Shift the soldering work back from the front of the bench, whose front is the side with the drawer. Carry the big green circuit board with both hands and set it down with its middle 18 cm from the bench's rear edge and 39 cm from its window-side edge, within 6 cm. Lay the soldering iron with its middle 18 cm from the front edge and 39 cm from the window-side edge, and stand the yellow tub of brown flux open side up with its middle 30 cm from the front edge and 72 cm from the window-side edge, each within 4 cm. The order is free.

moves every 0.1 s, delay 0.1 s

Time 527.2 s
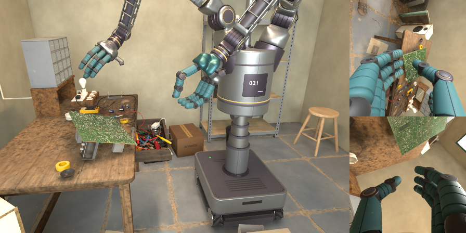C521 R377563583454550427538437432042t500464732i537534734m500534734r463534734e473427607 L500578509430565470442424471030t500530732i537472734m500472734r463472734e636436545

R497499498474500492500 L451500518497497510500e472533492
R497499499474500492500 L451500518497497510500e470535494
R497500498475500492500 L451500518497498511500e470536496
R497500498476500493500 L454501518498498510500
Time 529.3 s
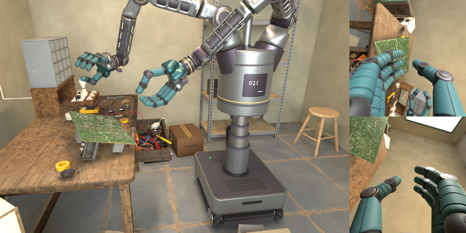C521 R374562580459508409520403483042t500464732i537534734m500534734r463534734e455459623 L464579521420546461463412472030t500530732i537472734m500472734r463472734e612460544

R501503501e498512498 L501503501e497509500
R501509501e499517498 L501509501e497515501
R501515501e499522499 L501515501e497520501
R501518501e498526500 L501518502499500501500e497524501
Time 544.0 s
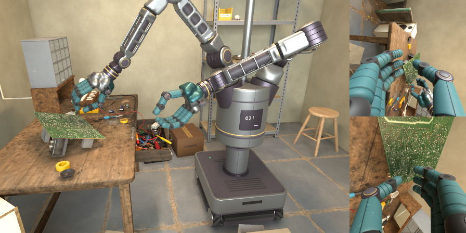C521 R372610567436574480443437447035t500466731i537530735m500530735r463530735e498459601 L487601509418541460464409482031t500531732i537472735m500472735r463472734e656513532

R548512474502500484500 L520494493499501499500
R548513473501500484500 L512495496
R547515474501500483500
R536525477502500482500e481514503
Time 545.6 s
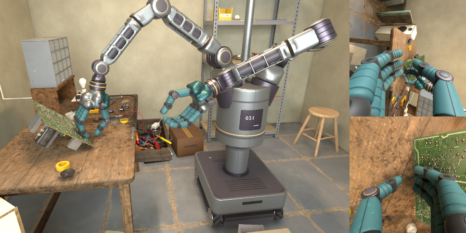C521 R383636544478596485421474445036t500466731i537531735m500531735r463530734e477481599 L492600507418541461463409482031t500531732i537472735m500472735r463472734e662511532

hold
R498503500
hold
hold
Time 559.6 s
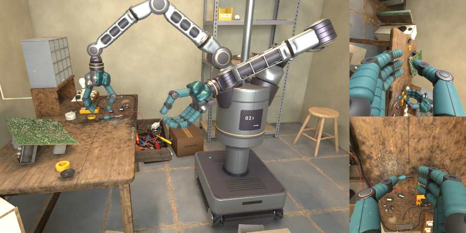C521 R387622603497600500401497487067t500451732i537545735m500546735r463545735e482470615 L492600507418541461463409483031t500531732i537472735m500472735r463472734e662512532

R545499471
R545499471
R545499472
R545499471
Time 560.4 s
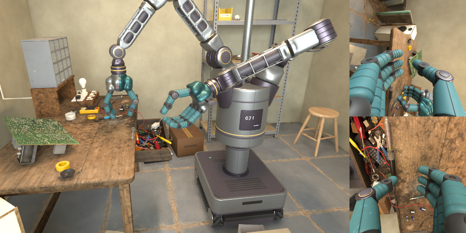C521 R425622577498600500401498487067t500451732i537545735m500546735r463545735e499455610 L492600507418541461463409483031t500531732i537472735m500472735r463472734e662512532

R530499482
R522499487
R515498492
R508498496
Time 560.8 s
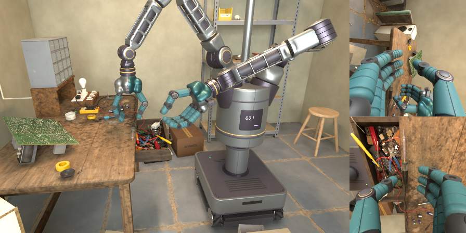C521 R436623569498600501401498487067t500451732i537545735m500546735r463545735e503453609 L492600507418541461463409483031t500531732i537472735m500472735r463472734e662512532

R503498500
hold
hold
R501507504t500503500i500497500m500497500r500497500
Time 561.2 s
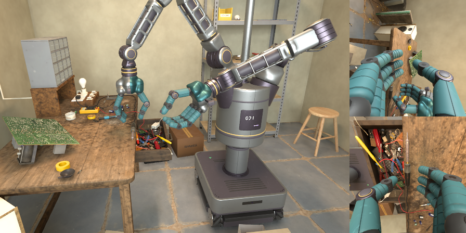C521 R437623569499600500401499487067t500451732i537545735m500546735r463545735e503453609 L492600507418541461463409483031t500531732i537472735m500472735r463472734e662512532

R501518507t500505500i500495500m500494500r500495500
R501527508t500505500i500495500r500495500
R501529506t500505500i500495500m500495500r500495500e481517492
R501524503t500505500i500495500m500495500r500495500
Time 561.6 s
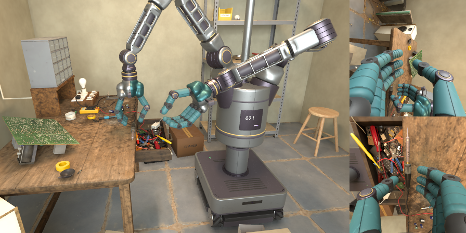C521 R438632571500600501401500487057t500456732i537541735m500541735r463540735e497458606 L492600507418541461463409482031t500531732i537472735m500472735r463472734e662511532

R501517502t500503500i500499500m500498500r500499500
R501509501t500510498i500495499m500495499r500496499
R502505501t500502500i500499500m500499500r500499500
R501501501t500507498i500496499m500496499r500496499
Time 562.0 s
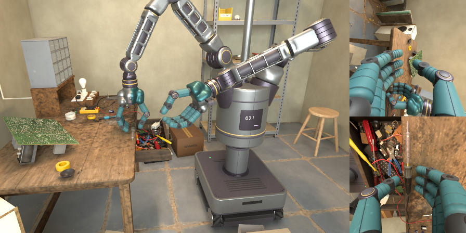C521 R438640571500600500401500487045t500463731i537536734m500536734r463536734e494461604 L492600507418541461463409483031t500531732i537472735m500472735r463472734e662511532

Rt500498500i500500501m500501500r500500501
Rt500498501
R501499501m500501501
Rt500501501i500498500m500498500r500498500
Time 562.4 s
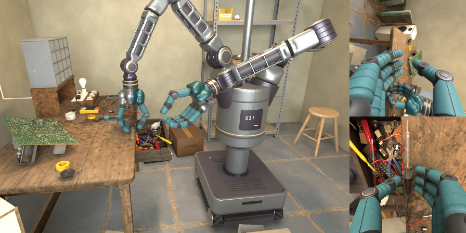C521 R438640571499600500401499487046t500462731i537535734m500536734r463535735e494461604 L492600507418541461463409483031t500531732i537472735m500472735r463472734e662512532

Rt500508500i500492500m500492500r500492500
Rt500512500i500488500m500488500r500488500
Rt500512500i500488500m500488500r500488500
Rt500503500i500499500m500499500r500499500
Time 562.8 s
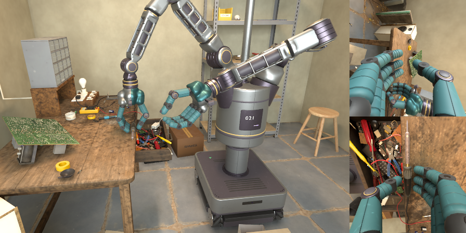C521 R437640571499600500401499487030t500470732i537527735m500528735r463527735e494461604 L492600507418541461463409483031t500531732i537472735m500472735r463472734e662512532

Rt500504498i500499499m500499499r500498499
Rt500507497i500497499m500498499r500497499
Rt500512495i500494498m500494498r500493498
Ri500494498
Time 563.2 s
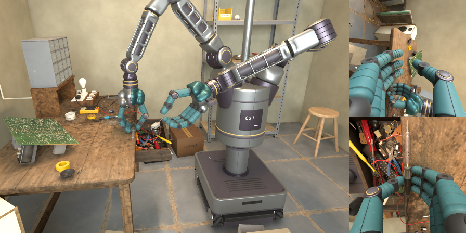C521 R437640571499600500401499487022t500475731i537524734m500525734r463525734e494461604 L492600507418541461463409482031t500531732i537472735m500472735r463472734e662512532

R502495501t500510497i500493498m500495499
R501491501r500493498
R495485497500503500500
R488482493500507500500m500495498
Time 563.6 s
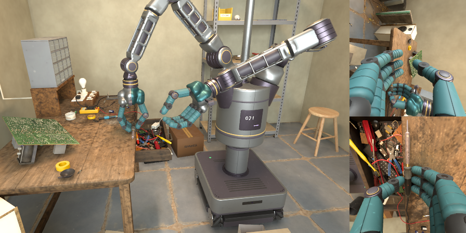C521 R438638571499600500401499488020t500475731i537524734m500524734r463524734e495460605 L492600507418541461463409483031t500531732i537472735m500472735r463472734e662512532

R481483489500511500500
R478487488500512500500
R486493491500508500500
R495496497
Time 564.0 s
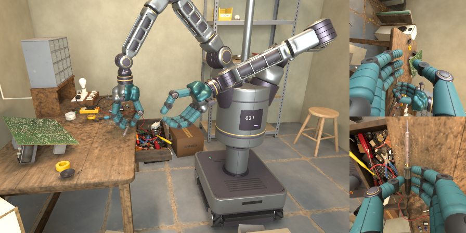C521 R429632566500600501400500503020t500475731i537523734m500524734r463524734e494461603 L492600507418541461463409482031t500531732i537472735m500472735r463472734e662512532

hold
hold
hold
hold
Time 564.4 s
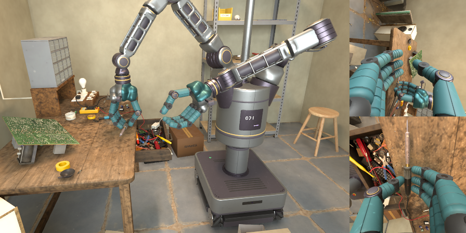C521 R429632566499600500400499504020t500475731i537523734m500524734r463524734e494461603 L492599507418541461463409483031t500531732i537472735m500472735r463472734e662512532

R494498497500504500500
R488498493500508500500
R482498489500511500500
R477498486500513500500
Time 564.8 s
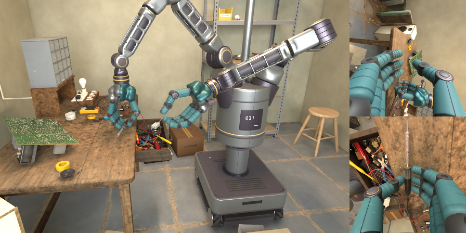C521 R426632564500600501401500512020t500475731i537523734m500524734r463524734e492464600 L492600507418541461463409482031t500531732i537472735m500472735r463472734e662511532

R476497486500514501500
R476498486500514501500
R476500485499514501500
R477502486499513501500
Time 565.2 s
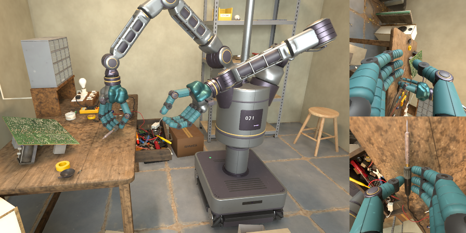C521 R415632557501600501405500532020t500475731i537523734m500524734r463524734e488471594 L492600507418541461463409482031t500531732i537472735m500472735r463472734e662511532

R482508490499510502500
R489512494500506502500
R495512497499504502500
R497509498e492510498
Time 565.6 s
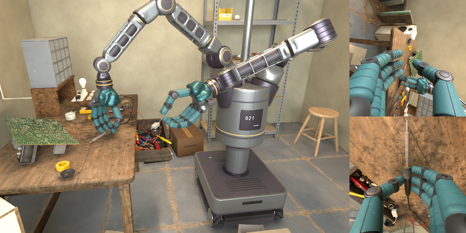C521 R408637553501600501411500545020t500475731i537523734m500524734r463524734e484477590 L492600507418541461463409482031t500531732i537472735m500472735r463472734e662511532

R499505500499501501500
R500502501
hold
R501498501
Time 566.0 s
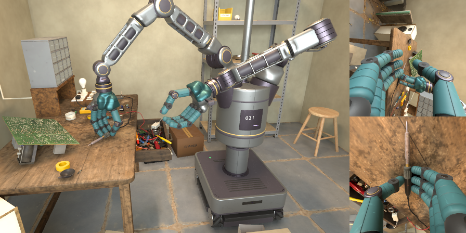C521 R407640552500600500411500546020t500475731i537523734m500524734r463524734e483479590 L492599507418541461463409483031t500531732i537472735m500472735r463472734e662511532

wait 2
Rt500505498i500497499m500498499r500497499
Rt500501500i500499500m500499500r500499500
R501497501t500499500i500501500m500501500r500501500
R501496500t500498500i500502500m500502500r500502500
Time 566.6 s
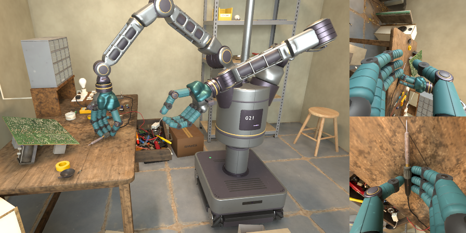C521 R407640552500600500411500546022t500474731i537524734m500524734r463524734e483478590 L492600507418541461463409483031t500531732i537472735m500472735r463472734e662512532

R501489501t500498500i500503500m500503500r500502500
R501479501t500497500i500503500m500503500r500502500
R502467502t500491500i500509500m500509500r500508500
R504460503t500488500i500511500m500510500r500511500
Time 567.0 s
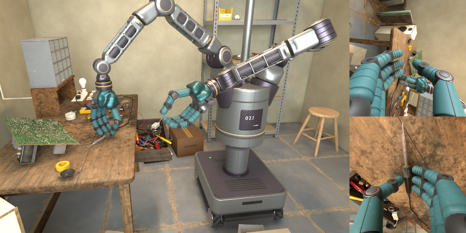C521 R407634552499600500411499546028t500471731i537527734m500528734r463527735e486474592 L492600507418541461463409483031t500531732i537472735m500472735r463472734e662512532

R509454506
R515452509
R520451511m500502501
R520453512
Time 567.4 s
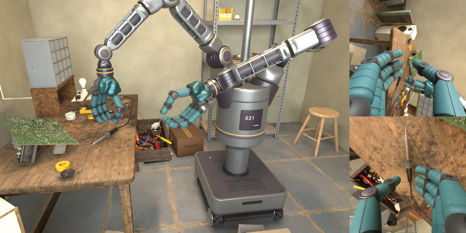C521 R412615555498600500411499546048t500461731i537537734m500537734r463537735e496461599 L492600507418541461463409483031t500531732i537472735m500472735r463472734e662512532

R518460511
R514469509
R508483505
R503494502
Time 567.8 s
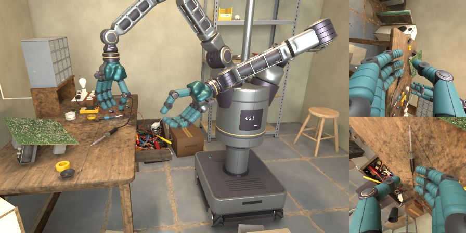C521 R418600559498600499411499546049t500460731i537537734m500538735r463538735e503453606 L492599507418541461463409483031t500531732i537472735m500472735r463472734e662512532

hold
R501499501
hold
hold
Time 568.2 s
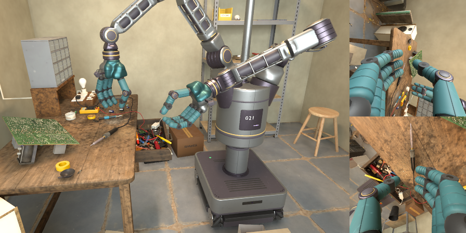C521 R419600559500600500411499546049t500460731i537537734m500538735r463538735e503454605 L492600507418541461463409483031t500531732i537472735m500472735r463472734e662512532

hold
R502497501
hold
hold
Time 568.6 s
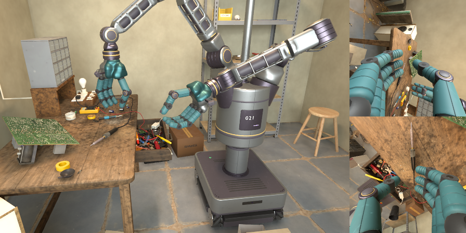C521 R419599559500600500411499546049t500460731i537537734m500538735r463538735e503453605 L492600507418541461463409483031t500531732i537472735m500472735r463472734e662512532

hold
hold
hold
hold
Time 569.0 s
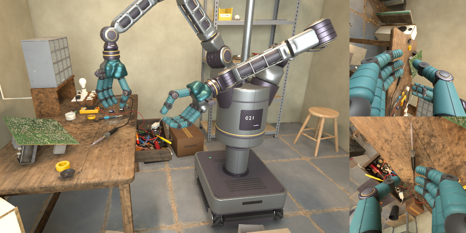C521 R419600559500600500411500546049t500460731i537537734m500538735r463538735e503454605 L492600507418541461463409483031t500531732i537472735m500472735r463472734e662512532

R501498501
hold
hold
hold
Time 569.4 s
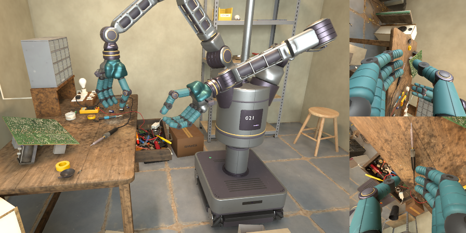C521 R419600559500600500411500546049t500460731i537537734m500538735r463538735e503454605 L492600507418541461463409483031t500531732i537472735m500472735r463472734e662512532

done
